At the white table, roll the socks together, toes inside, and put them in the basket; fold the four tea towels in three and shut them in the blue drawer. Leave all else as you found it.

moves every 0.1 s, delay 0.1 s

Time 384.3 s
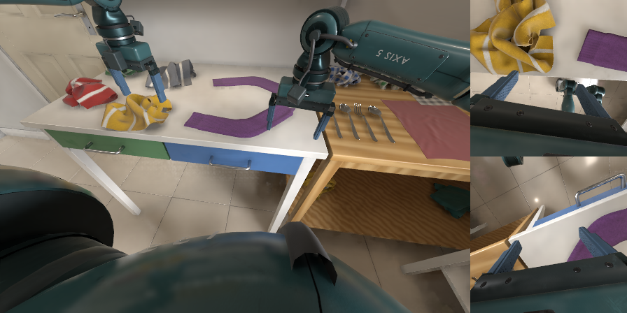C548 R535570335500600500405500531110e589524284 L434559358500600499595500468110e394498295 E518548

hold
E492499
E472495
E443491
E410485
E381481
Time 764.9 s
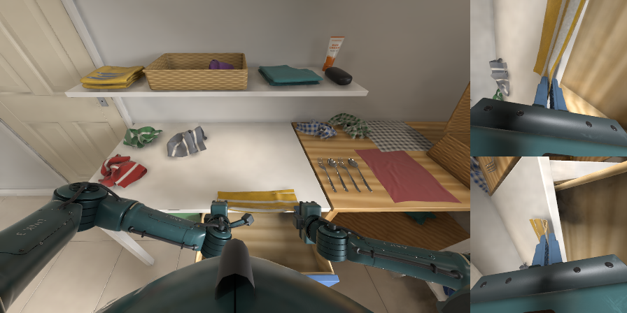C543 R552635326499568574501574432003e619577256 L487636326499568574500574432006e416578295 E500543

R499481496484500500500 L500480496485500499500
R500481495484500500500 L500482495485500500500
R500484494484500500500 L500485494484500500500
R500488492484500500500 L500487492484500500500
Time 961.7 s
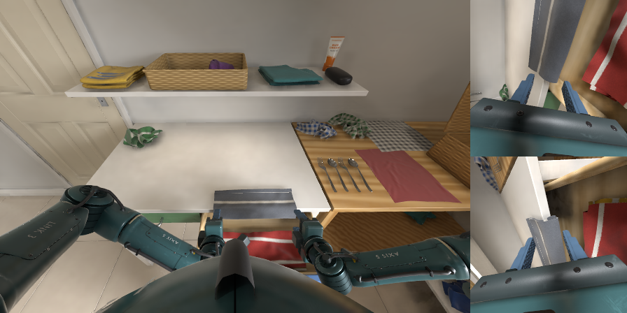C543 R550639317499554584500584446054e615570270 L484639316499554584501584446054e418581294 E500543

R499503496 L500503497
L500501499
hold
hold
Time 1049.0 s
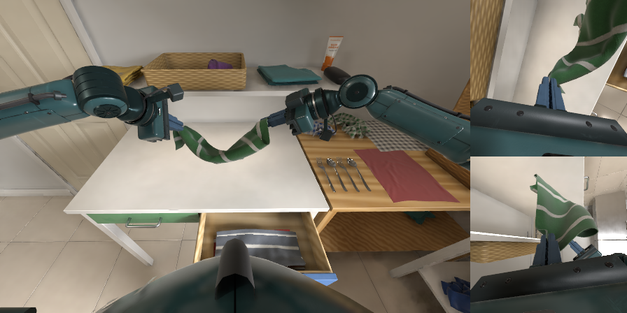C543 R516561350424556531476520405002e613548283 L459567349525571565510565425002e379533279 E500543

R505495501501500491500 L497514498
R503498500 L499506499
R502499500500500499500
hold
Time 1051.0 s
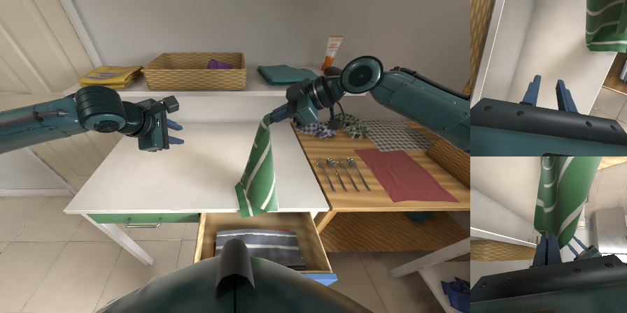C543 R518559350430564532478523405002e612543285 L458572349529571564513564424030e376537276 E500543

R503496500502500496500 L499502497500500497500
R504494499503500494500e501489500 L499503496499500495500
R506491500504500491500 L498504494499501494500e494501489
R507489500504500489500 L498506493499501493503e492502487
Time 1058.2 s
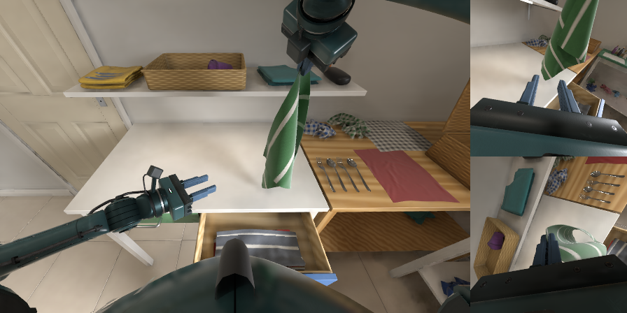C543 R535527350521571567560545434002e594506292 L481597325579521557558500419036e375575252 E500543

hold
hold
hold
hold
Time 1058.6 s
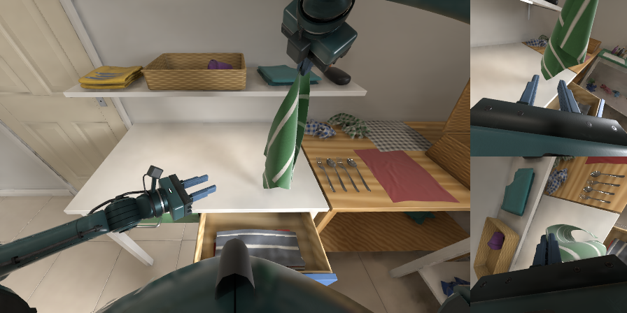C543 R535527350521571567560545434002e594506292 L481597325579521557558500419036e375575252 E500543

hold
hold
hold
hold
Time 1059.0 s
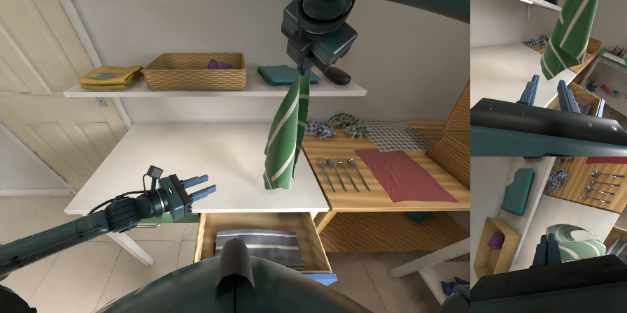C543 R535527350521571567560545434002e594506292 L481597325579521557558500419036e375575252 E500543

hold
hold
hold
hold
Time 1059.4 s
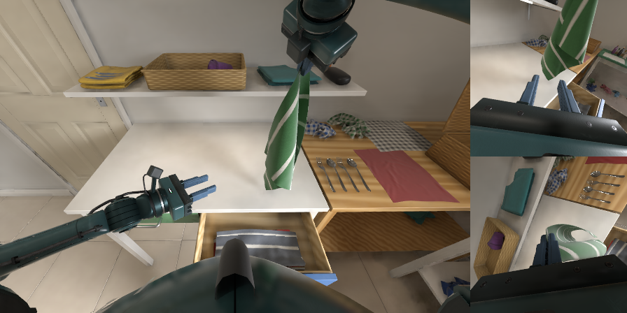C543 R535527350521571567560545434002e594506292 L481597325579521557558500419036e375575252 E500543

hold
hold
hold
hold
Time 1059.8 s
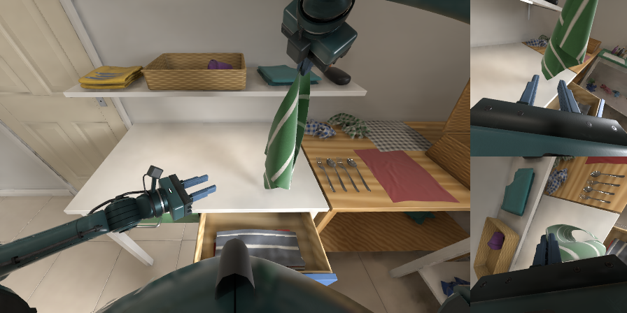C543 R535527350521571567560545434002e594506292 L481597325579521557558500419036e375575252 E500543

hold
hold
hold
hold
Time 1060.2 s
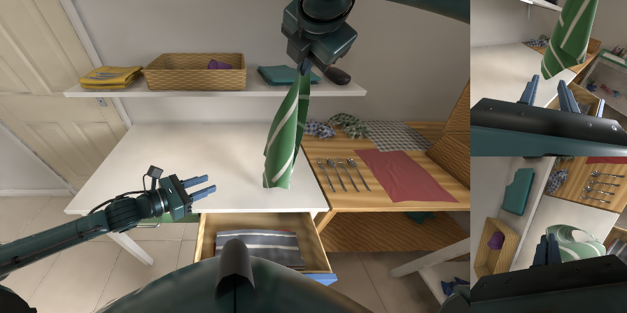C543 R535527350521571567560545434002e594506292 L481597325579521557558500419036e375575252 E500543

hold
hold
hold
hold
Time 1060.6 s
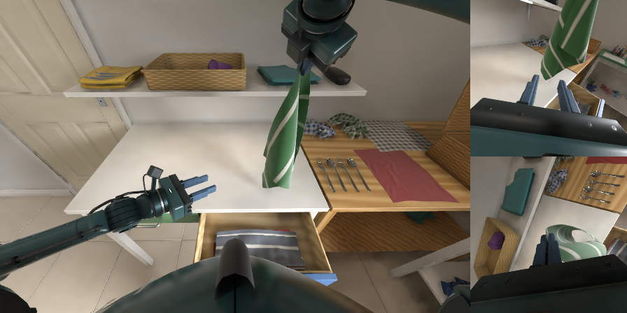C543 R535527350521571567560545434002e594506292 L481597325579521557558500419036e375575252 E500543

hold
hold
hold
hold
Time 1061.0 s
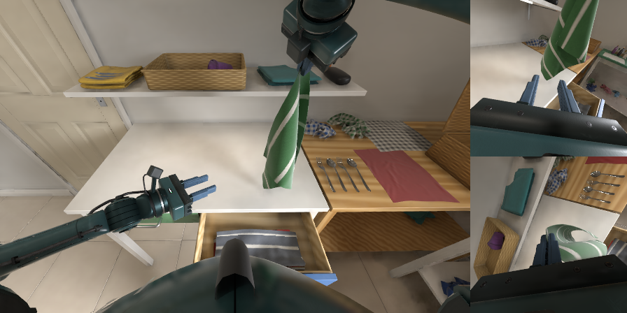C543 R535527350521571567560545434002e594506292 L481597325579521557558500419036e375575252 E500543

hold
hold
hold
hold
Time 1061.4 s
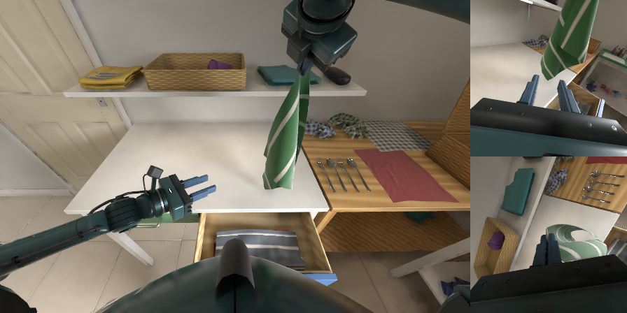C543 R535527350521571567560545434002e594506292 L481597325579521557558500419036e375575252 E500543

R500500500500499500500
R500500500500498500500
R499500500500496500500 L500499500500501500500
R498500500500495500500
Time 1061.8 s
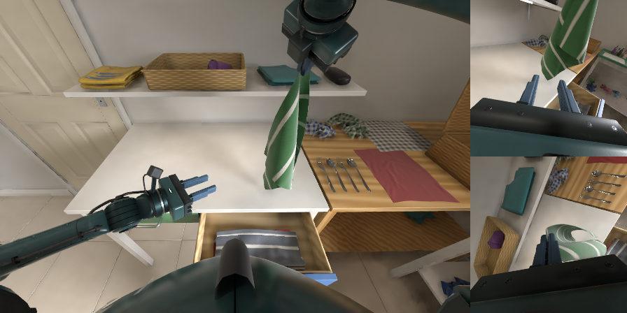C543 R535527350520571568562545435002e594506292 L481597325580521557558500419036e375575252 E500543

R498499500500493500500 L500498501500502500500
R497499500500492500500 L500498501500502500500
R497499501500490500500 L500497502500503500500
R496500501500488500500 L500497501500503500500
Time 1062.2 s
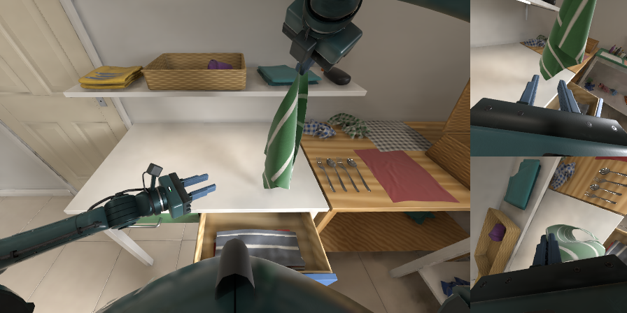C543 R534527350513571569568545442002e597507291 L481596325581521555556500417036e374572254 E500543

R496500501500486500500 L499497502501504500500
R495500501500485500500 L500497501500504500500
R495499501500485500500 L500496502500504500500
R495499501500486500500 L500496502500504500500
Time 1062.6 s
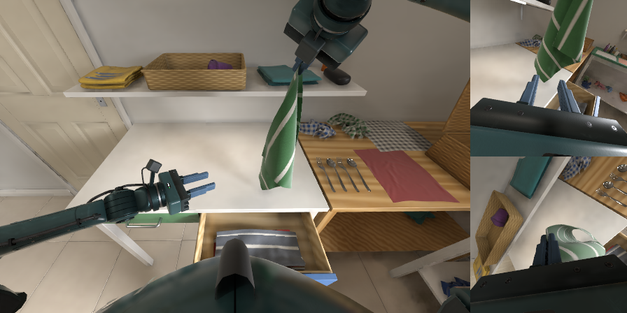C543 R532527351499571570578545457002e601510289 L481595325584521550551500414036e373567258 E500543

R495499500500486500500 L500496502500504500500
R495499501500485500500 L500497502500504500500
R495499501500485500500 L500497502500504500500
R495500501500485500500e507505495 L500496501500504500500
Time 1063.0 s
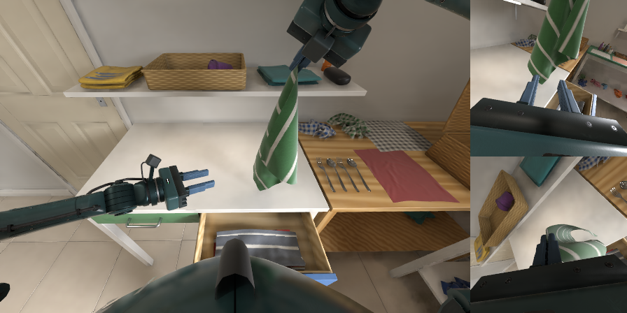C543 R530526351484571569586544474002e604513288 L481594326587521545546500411036e372560262 E500543

R495499501500485500500 L500496501500504500500
R495498501500485501500 L500497502500504500500
R494499501500485501500 L502496503500504500500
R495500501500486500500 L504496504500504500500
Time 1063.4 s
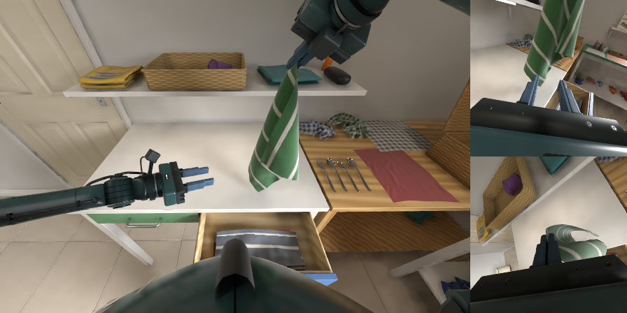C543 R528525351469571563589545493002e607515286 L481592327589521540541501409036e372554266 E500543

R495500501500486500500 L504496504500504500500
R495499501501485500500 L504497504500504500500
R495499501500485500500 L504497504500504500500
R495499501500485500500 L504497505500504500500
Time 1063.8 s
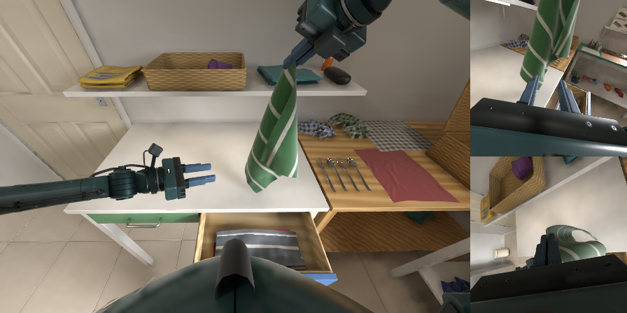C543 R526525352457571556589544512002e608519286 L483590329591521534535500406036e374550270 E500543

R495499500500485500500 L504496505500504500500
R495499500500486500500 L504496505500503500500
R495499501500486500500 L505496504500504500500
R494500501500485500500 L504497504500504500500
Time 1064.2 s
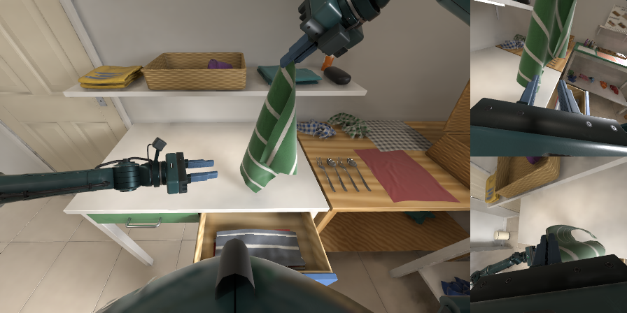C543 R524525352446571545584545530002e608521288 L484589331593521530530500405036e376547274 E500543

R495500501500486500500e496501504 L504497504500504500500
R495500501500488500500e496501504 L504497504500503500500
R496498500500489501500 L504497503500503500500
R497499500500490501500 L503497503
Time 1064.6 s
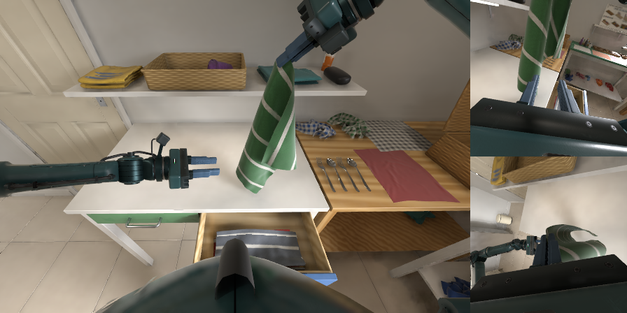C543 R522525352438571534577545546002e606522290 L486588332595521524525500403036e378545278 E500543

R498500500500492500500 L502498502500502500500
R498500500500494499500 L502499501
R498500500500496500500 L501499501
hold
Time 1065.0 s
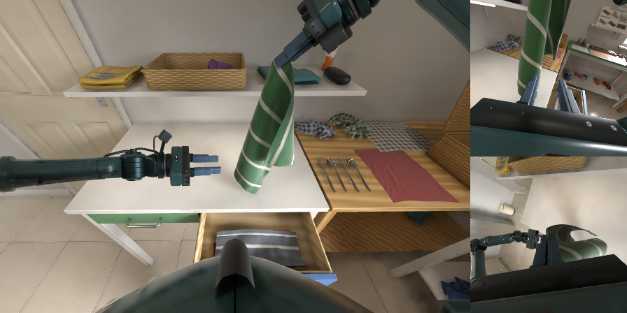C543 R521525352435571527571545554002e604524292 L487587333595521522522500403036e379543280 E500543

R500500500
L500500500500501500500
hold
hold
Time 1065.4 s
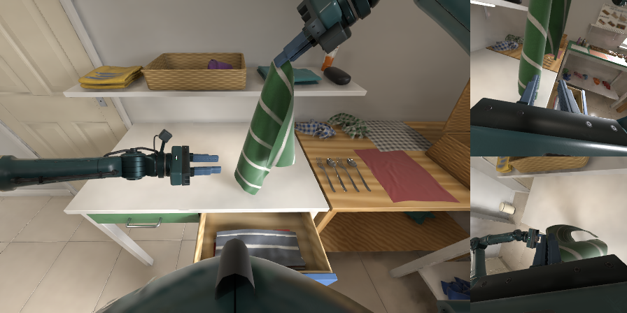C543 R521525352435571527571545554002e603524292 L487587333595521521522500402036e380543280 E500543

hold
hold
hold
hold
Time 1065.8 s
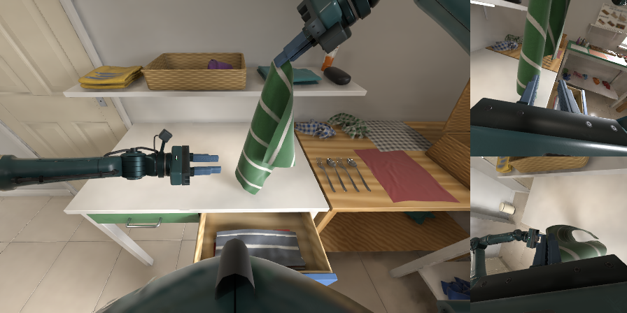C543 R521525352435571527571545554002e603524292 L487587333595521521521500402036e380543280 E500543

hold
hold
hold
hold
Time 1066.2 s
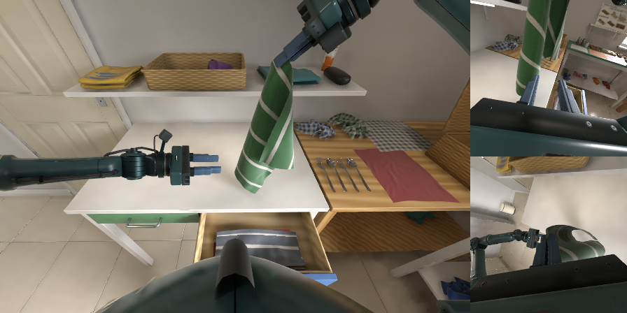C543 R521525352435571527571545554002e603524292 L487587333596521521521500402036e380543280 E500543

hold
hold
hold
hold
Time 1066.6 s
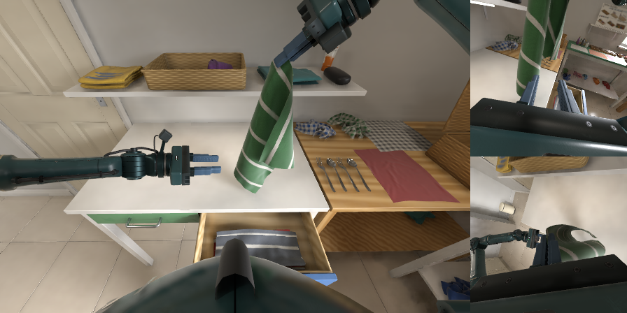C543 R521525352435571527571545554002e603524292 L487587333595521521521500402036e380543280 E500543

hold
hold
hold
hold
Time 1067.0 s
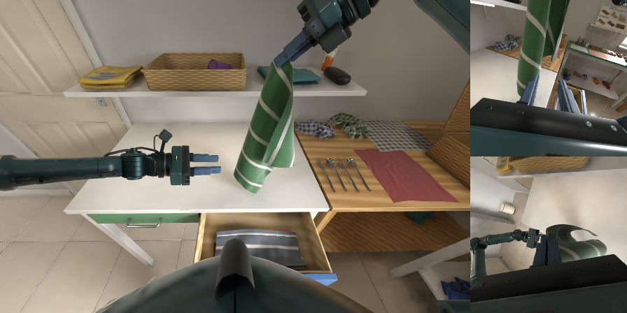C543 R521525352435571527571545554002e603524292 L487587333595521521522500402036e380543280 E500543

hold
hold
hold
hold
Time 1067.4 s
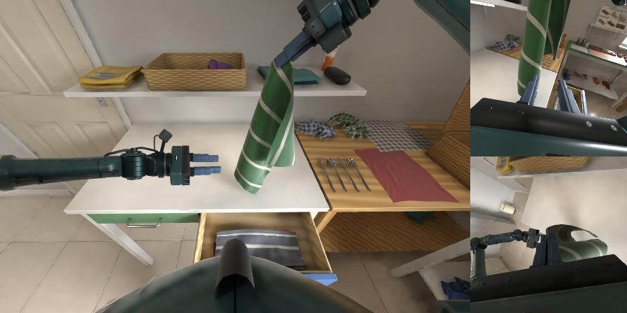C543 R521525352435571527571545554002e603524292 L487587333595521521522500402036e380543280 E500543

hold
hold
hold
hold
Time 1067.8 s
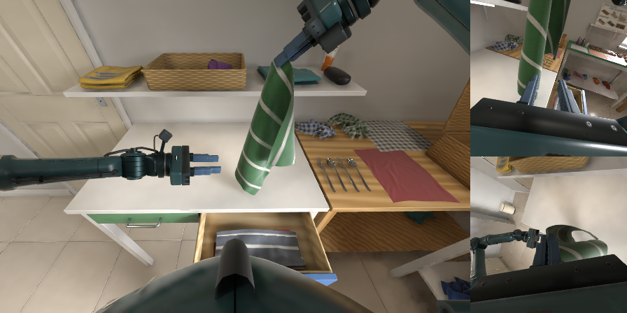C543 R521525352435571527571545554002e603524292 L487587333595521521522500402036e380543280 E500543

hold
hold
hold
hold
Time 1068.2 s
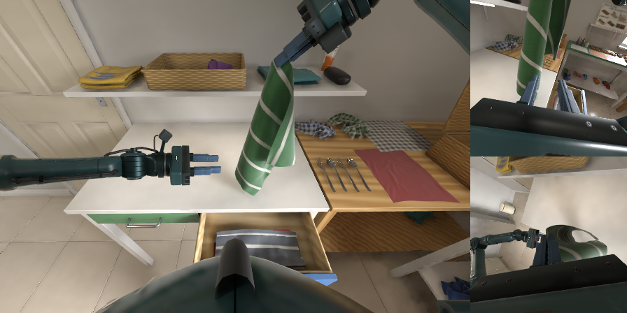C543 R521525352435571527571545554002e603524292 L487587333595521521522500402036e380543280 E500543

hold
hold
hold
hold
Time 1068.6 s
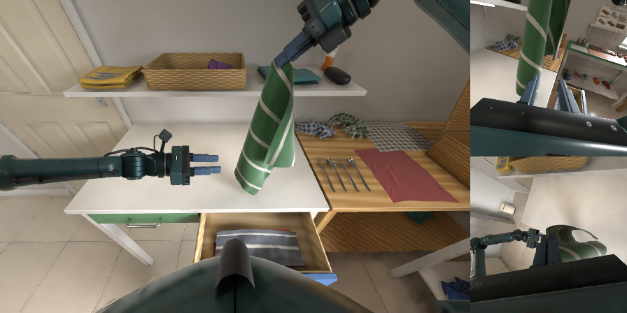C543 R521525352435571527571545554002e603524292 L487587333595521521521500402036e380543280 E500543

hold
hold
hold
hold
